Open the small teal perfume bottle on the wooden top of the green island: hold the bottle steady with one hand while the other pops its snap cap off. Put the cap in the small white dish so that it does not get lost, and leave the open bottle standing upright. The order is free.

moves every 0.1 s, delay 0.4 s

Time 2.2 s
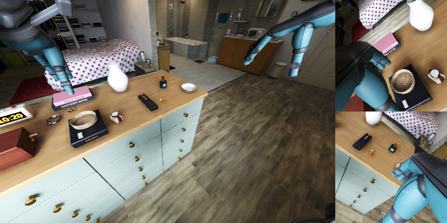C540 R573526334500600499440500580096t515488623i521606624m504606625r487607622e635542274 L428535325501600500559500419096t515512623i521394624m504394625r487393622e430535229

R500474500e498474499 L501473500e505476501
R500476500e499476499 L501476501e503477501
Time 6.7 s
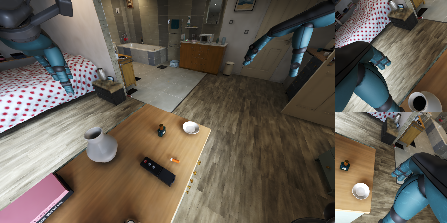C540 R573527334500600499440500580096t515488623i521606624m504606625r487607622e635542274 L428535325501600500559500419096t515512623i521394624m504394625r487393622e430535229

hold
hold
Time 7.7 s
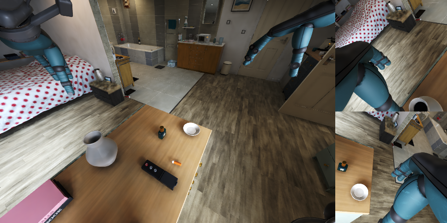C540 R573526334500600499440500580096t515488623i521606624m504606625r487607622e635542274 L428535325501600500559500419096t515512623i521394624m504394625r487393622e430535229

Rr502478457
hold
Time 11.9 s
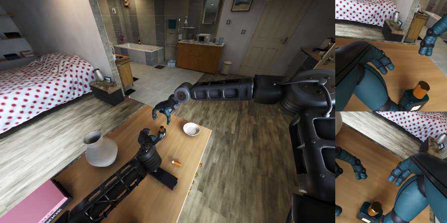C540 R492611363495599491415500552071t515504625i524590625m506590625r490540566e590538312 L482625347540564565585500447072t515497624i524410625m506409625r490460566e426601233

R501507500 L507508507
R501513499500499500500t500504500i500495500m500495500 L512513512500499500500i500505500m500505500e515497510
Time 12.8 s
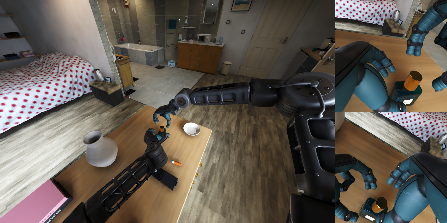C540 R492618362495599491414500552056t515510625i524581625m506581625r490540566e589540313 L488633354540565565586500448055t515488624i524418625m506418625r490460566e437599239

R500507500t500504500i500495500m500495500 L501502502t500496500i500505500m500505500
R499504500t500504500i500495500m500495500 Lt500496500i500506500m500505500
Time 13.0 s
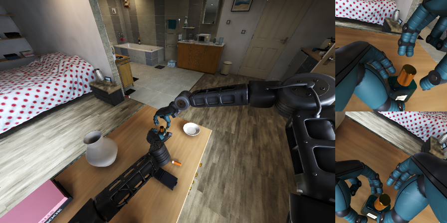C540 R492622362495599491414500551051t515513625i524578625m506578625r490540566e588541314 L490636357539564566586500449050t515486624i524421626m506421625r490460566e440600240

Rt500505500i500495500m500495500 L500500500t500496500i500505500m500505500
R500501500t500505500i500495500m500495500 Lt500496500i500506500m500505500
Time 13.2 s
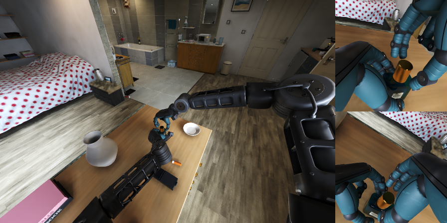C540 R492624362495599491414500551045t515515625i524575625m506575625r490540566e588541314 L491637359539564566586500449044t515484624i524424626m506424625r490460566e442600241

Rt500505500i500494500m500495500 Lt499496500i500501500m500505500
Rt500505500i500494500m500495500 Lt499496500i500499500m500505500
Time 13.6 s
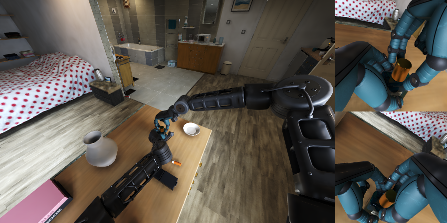C540 R492626362495599491414500551034t515520625i524568626m506569625r490540566e587542314 L491638359539564566586500449034t516479624i524431626m506430625r490460566e443600241

Rt499500500i500494500m501495500 L500501500t502474492i498515496m500512494r500500497
Rm500495500 Lt503468489i498517495m500515493r500500497
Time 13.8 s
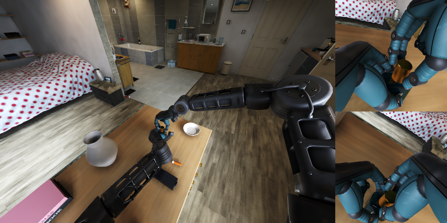C540 R492626362495599491414500551028t515523625i524565626m506566625r490540566e587542314 L491638359539564566586500449030t515478624i524432626m506433626r490460566e443600241

Ri499499499m500494499 L500502500t503469489r500500497
Rt500506499i499497499m500498499 Lt503468489i497517495m499516494r500500497
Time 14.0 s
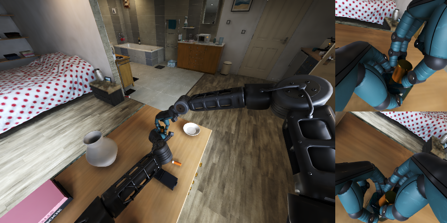C540 R492626362495599491414500551022t515525625i524561626m506563626r490540566e587542314 L491638359539564566586500449030t515477625i524432626m506433626r490460566e443600241

Rt501520495i498491497m499495497r500500498 Lr500500497
Rt502528492i498487496m499491495r500500497 L499502500t503468488r500500497
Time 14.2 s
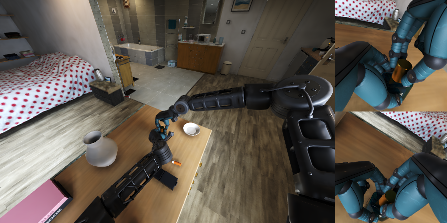C540 R492626362495599491414500551020t515525625i524559626m507560626r490540566e587542314 L491638359539564566586500449027t515476624i524434625m506434625r490460564e443601241

Ri498487495m499490495
Rt503525492i497486495m500489495r500500497 L500503500i498517494r500499497
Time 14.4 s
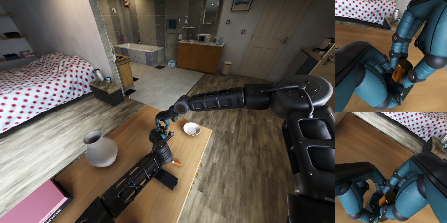C540 R492626362495599491414500551019t515524625i524559626m507558626r490540566e587542314 L491638359539564566586500449026t515475624i524434626m507434625r490460562e443601241

Rr500500497 L500503500500499500500
hold
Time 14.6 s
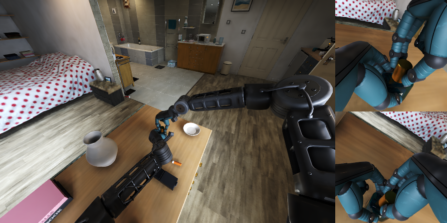C540 R492626362495599491414500551017t515526625i524558626m506558625r490540565e587542314 L491638359539564566586500449026t515475624i523434626m506434625r490460561e443601241

Rr500501497 Lr500499499
hold
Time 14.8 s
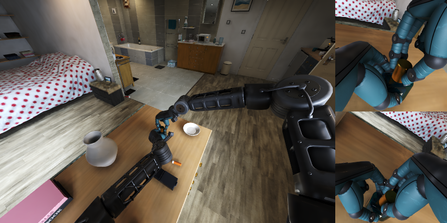C540 R492626362495599491414500551015t515527625i525558626m506558625r490540563e587542314 L491638359539564566586500449026t515475624i523434626m506434625r490459559e443601241

hold
R500499500r500501497 Lr500499499
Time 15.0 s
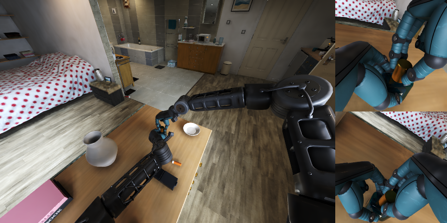C540 R492626362495599491414500551016t515527625i524557626m507558625r490540561e587542314 L491638359539564566586500449026t515475624i524434626m506434625r490459557e443601241

R500497500 L500504500
R500496500
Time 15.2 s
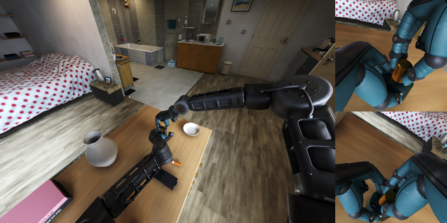C540 R492626362495599491414500551016t515527625i524557626m507558625r490541559e587542314 L491638359539564566586500449026t515475624i524435626m506434625r490458557e443601241

R500495500t504527491i497485494m499487494r500501499 L499505500
R499494500t504530489i496483493m498486493
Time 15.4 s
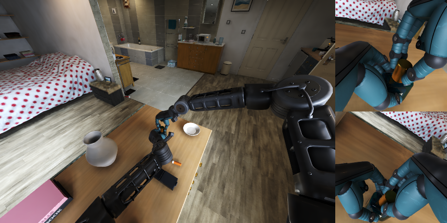C540 R492626362495599491414500551016t515527625i524558626m507558625r490541558e588542314 L491638359539564566586500449026t515475624i524435626m506434625r490458556e443601241

R499493500t505533487i496482492m498484492 L499506500
R499492500m498484491
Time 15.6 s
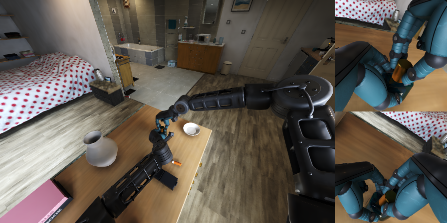C540 R492626362495599491414500551016t515527625i524558626m507559626r490542556e588542314 L491638359539564566586500449026t516475624i524435626m506434625r490457556e443601241

R499491500i495481492 L499507500
R499490500m501484491
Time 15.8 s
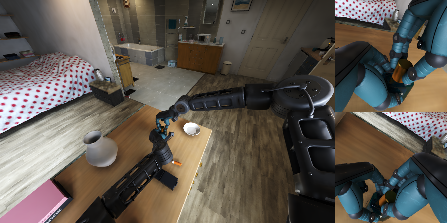C540 R492625362495599491414500551015t515528625i525558626m507559626r490543556e588542314 L492638359539564566586500449026t516476624i524435625m506435625r490457556e443601241

R500491500 L499506500
R501496499t505526490i496482492m502487494 L499505500
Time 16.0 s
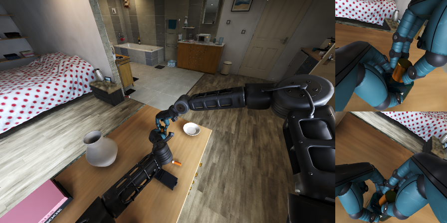C540 R492625361495599491414500551014t514529625i526557626m504558626r490543556e588542314 L492638359539564567586500449026t517476624i524434625m506435625r490457556e443601241

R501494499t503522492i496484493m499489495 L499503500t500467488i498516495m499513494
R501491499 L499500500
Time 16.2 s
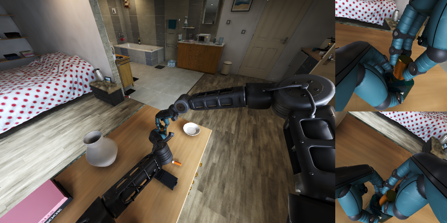C540 R491622362494599492414499551013t514530624i525558626m503557625r490543556e588541313 L492638359539564567586500449026t518476624i524435625m506436625r490457556e443601241

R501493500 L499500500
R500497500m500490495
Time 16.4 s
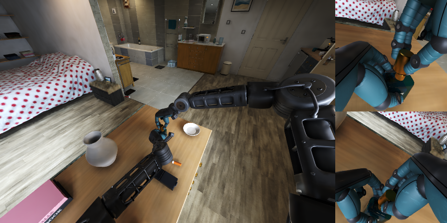C540 R492621362495599491414500551014t516529624i526558626m507558625r490543556e589541313 L492638359539564567586500449026t517476624i524435625m506436625r490457556e443601241

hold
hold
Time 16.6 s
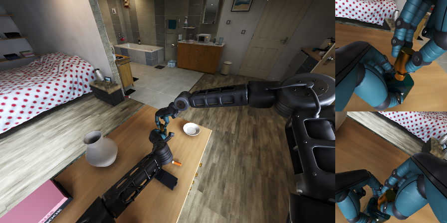C540 R492619361495599491414500551014t516529624i526558626m505557625r490543556e589540313 L492638359539564566586500449026t516476624i524435625m506435625r490457556e443601241

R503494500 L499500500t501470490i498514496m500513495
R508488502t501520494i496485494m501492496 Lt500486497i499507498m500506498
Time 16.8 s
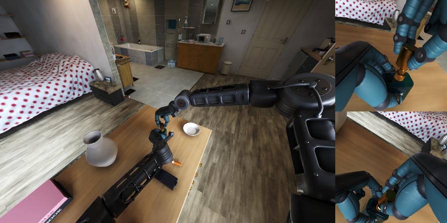C540 R492618362495599491414500551014t516529624i525558626m505557625r490543556e589540313 L492638359539564566586500449026t516476624i524435625m506435625r490457556e443601241

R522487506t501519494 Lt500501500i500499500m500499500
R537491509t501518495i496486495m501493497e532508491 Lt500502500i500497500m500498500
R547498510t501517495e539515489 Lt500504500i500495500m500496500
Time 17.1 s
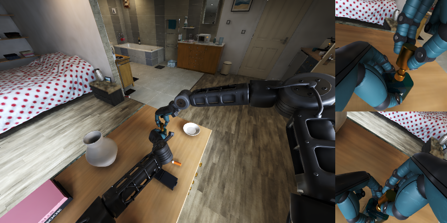C540 R492618361495599491414500551014t516529624i525558626m505557625r490543556e590540313 L492638359539564566586500449026t516476624i524435625m506435625r490457556e443601241

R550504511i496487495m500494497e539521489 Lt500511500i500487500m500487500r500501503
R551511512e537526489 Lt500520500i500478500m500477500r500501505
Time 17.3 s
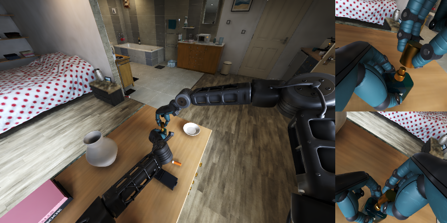C540 R494615362495599491414500551014t516528624i525558626m506557625r490543556e594540311 L491638359539564566586500450027t515477624i524434626m506434625r490457556e443601241

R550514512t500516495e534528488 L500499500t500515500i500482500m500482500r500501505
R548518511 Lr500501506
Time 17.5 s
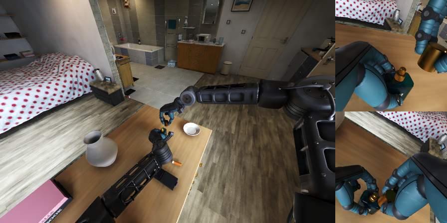C540 R503614364495599491414500551015t516528625i525558626m506557625r490543556e602543309 L491638359539564566586500450031t515478624i524432626m506433625r490457556e443601241

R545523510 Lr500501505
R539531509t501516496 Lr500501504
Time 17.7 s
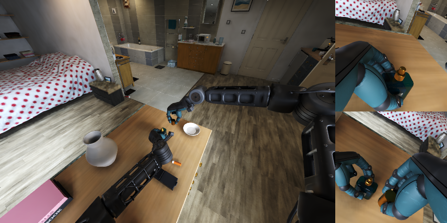C540 R513615366494599491414500551015t516528624i525558626m506557625r490543556e610549307 L491638359539564566586500450044t515484625i524425626m506425625r490458557e443601241

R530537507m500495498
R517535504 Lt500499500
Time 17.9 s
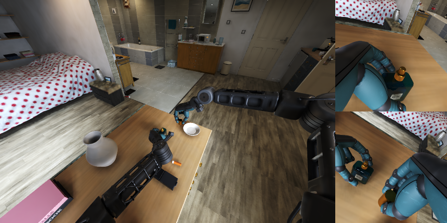C540 R526619369494599491414500551015t515528624i525558626m506557625r490543556e616555304 L491638359539564566586500450070t515496625i524411626m506411625r490459562e443601241

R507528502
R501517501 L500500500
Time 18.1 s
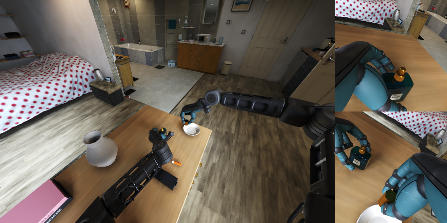C540 R533624371494599491414500551015t515528624i525557626m506557625r490543556e621561302 L491638359539564566586500450071t515496625i524410626m506411625r490459564e443601241

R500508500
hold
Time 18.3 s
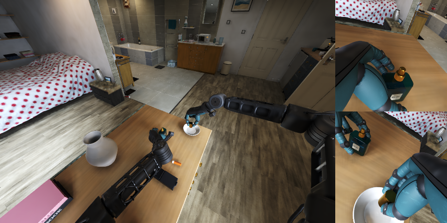C540 R539632372495599491414500551015t515527624i525557626m506557625r490543556e622565301 L491638359539564566586500450071t515497625i524410626m506411625r490460566e443601241

R500502500t502519495i496487495m500494498
Rt502521493i496486494m500493497
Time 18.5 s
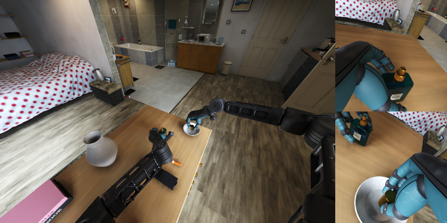C540 R540637372495599491414500551015t515527625i525557626m506557625r490543556e621565302 L491638359539564566586500450070t515496625i524410626m506411625r490460566e443601241

Rt502523493i496485494m500492497
R500500500
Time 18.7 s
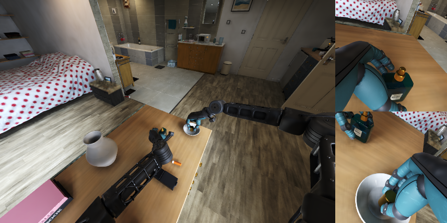C540 R539638372495599491414500551015t515527625i525557626m506557625r490543556e621565302 L491638359539564566586500450070t515496625i524410626m506411625r490460566e443601241

hold
hold
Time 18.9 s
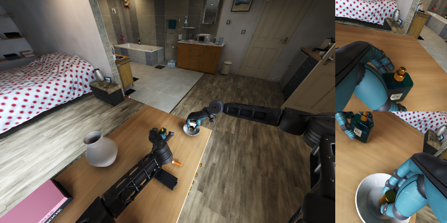C540 R539638372495599491414500551015t515527625i525557626m506557625r490543556e621564302 L491638359539564566586500450070t515496625i524410626m506411625r490460566e443601241

hold
Rt502519494i496487495m500494497 L499498497t500504500i500496500m500495500
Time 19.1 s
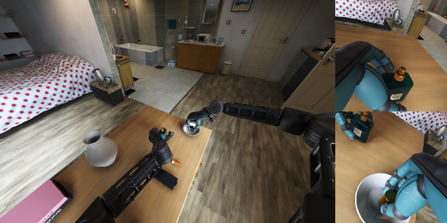C540 R539638372495599491414500551015t515527625i525557626m506557625r490543556e621564302 L491638359539564566586500450070t515496625i524410626m506411625r490460566e443601241

Rt501508498i498495498m500497499 L496494493t500516499i500488500m500483500
Rt500499500i500501500m500501500 L493489487i499488500
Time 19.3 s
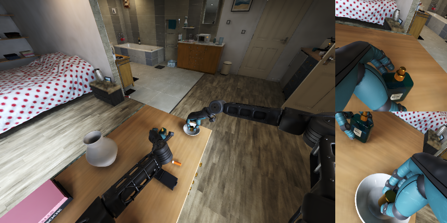C540 R539638372495599491414500551015t515528625i525557626m506557625r490543556e621564302 L491638359539564566586500450070t515496625i524410626m506411625r490460566e443601241

Rt500497500i500503500m500503500 L491485483t500511498i500490498
Rt499496500i500504500m500505500 L490482480
R500499500t500488499i501517499m500518500r500499504 L490480480i500496499e476493491
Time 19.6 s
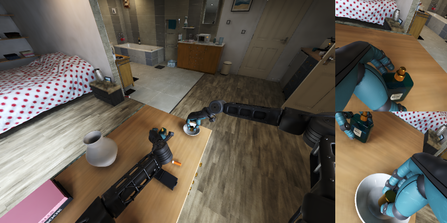C540 R539638372495599491414500551015t515527625i524558626m506557625r490543556e621564302 L491637358539564566586500450075t515498625i524408626m506408625r490460566e441601240

R500493500t500481499i500524499m500525500r500498506 L492478480e478491492
R501485499t500488500i499519499m500520500r500497507 L493478481e480490492
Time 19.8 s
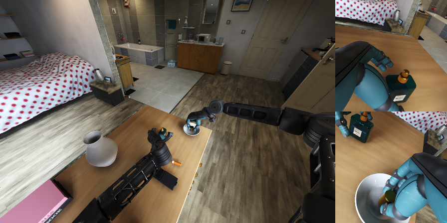C540 R539638372495599491414500551018t516526625i525559626m506558625r490543556e621564302 L489635355539564566586500450096t515510624i524398626m506396626r490460566e437601238

R502470498m500509500r500499505 L494476482
R504458498t500501500i499502500m500502500r500500504 L495476483
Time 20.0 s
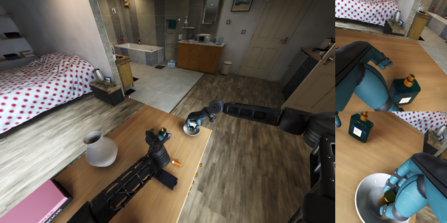C540 R539638372495599491414500551023t515523625i525562626m506561625r490543556e621564302 L487630351539564566586500450096t515512623i524399626m506394625r490460566e432599237

R506452497 L496477485
R509454495r500500502 L498480487
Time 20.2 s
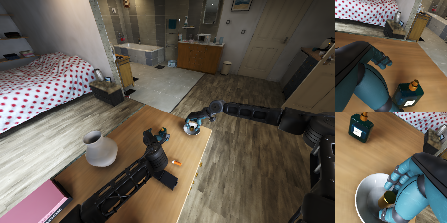C540 R539636372495599491414500551052t515511624i525579626m506579625r490541560e622565302 L485626347539564566586500450096t515512623i524395625m506394625r490460566e427597235

R509465495 L499486491
R507478496 L500491495
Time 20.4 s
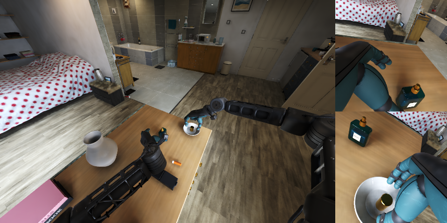C540 R540629372495599491414500551059t515509624i524583625m506583625r490540564e624566300 L484621343539564566586500450096t515512623i524394624m506394625r490460566e424596233

R504490498
hold
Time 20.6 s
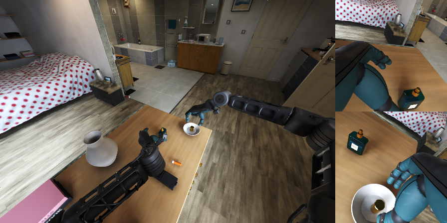C540 R541619371495599491414500551058t515510624i524584625m506583625r490541565e626569298 L483616340539564566586500449096t515512623i524394624m506394625r490460566e422595232

L500500500
R500500500
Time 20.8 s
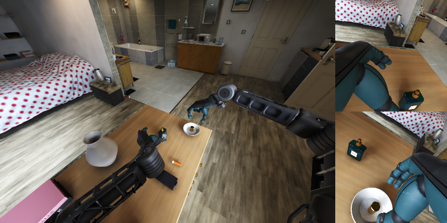C540 R543612370495599491414500551058t515510624i524584625m506583625r490540566e627571297 L483613338539564566586500449096t515512623i524394624m506394625r490460566e421594232

hold
hold
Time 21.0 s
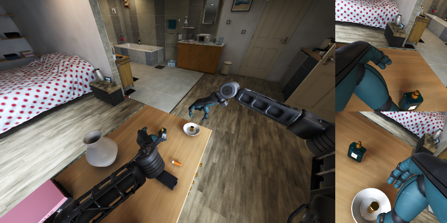C540 R544611370495599491414500551058t515510624i524584625m506583625r490540566e627571297 L483613338539564566586500449096t515512623i524394624m506394625r490460566e421594232

hold
hold
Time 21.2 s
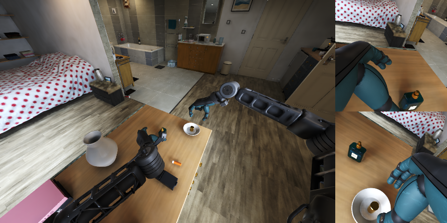C540 R544611370495599491414500551058t515510624i524584625m506583625r490540566e627571297 L483613338539564566586500449096t515512623i524394624m506394625r490460566e421594232

hold
hold
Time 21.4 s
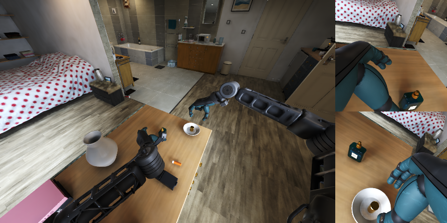C540 R544611370495599491414500551058t515510624i524584625m506583625r490540566e627571297 L483613338539564566586500449096t515512623i524394624m506394625r490460566e421594232

hold
hold
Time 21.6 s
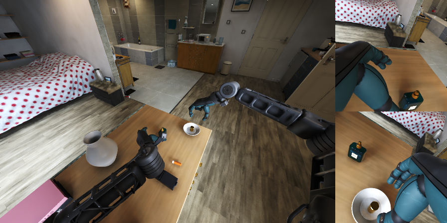C540 R544611370495599491414500551058t515510624i524584625m506583625r490540566e627571297 L483613338539564566586500449096t515512623i524394624m506394625r490460566e421594232

hold
hold
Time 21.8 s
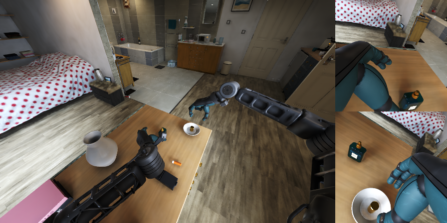C540 R544611370495599491414500551058t515510624i524584625m506583625r490540566e627571297 L483613338539564566586500449096t515512623i524394624m506394625r490460566e421594232

done
